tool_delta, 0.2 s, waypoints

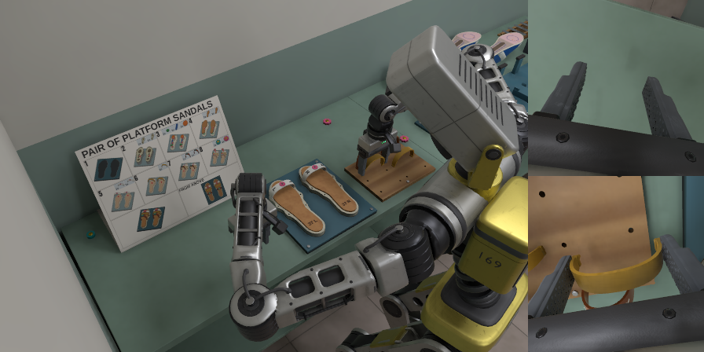R 305 996 1058, 0 100 -1, -82 0 -57, 83. L -48 960 736, 0 100 0, -81 0 -59, 56. Base. Camera 1060, -2 70 72, 100 3 0

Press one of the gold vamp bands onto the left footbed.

R489554491500499500490 L500500500500501500500 B500500500
